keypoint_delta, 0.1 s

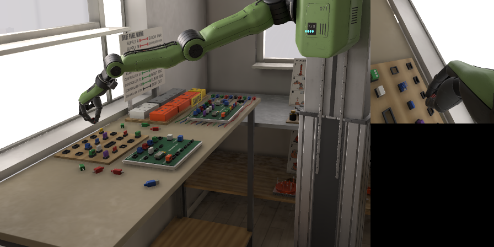R -355 436 1486, 3 97 23, -100 4 -7, 3, tips 15 37 124, 23 51 124, 6 60 126, -10 43 56. Base. Camera 545, -1 30 95, 100 4 0

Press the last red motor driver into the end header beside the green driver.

R500500498496500499505499500t499510496i500499499m500489495r500500500 B500500462
